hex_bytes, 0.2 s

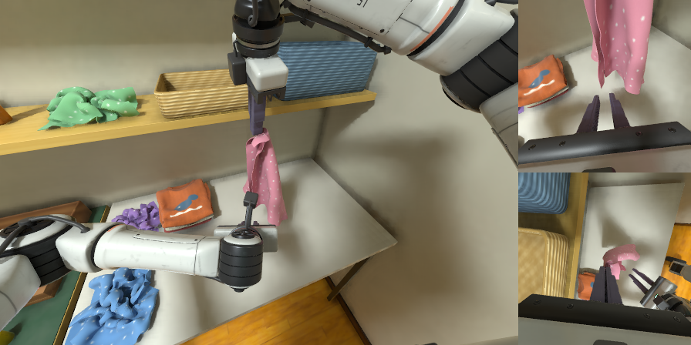R -7 179 375, -3 94 34, 34 33 -88, 2. L -28 448 288, -1 73 68, 100 0 2, 24. Base. Head -12 40. Camera 1378, 0 64 76, 100 0 0

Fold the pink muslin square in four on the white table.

800800800800800800FE98597EC8798807E8776D0D800800800800800
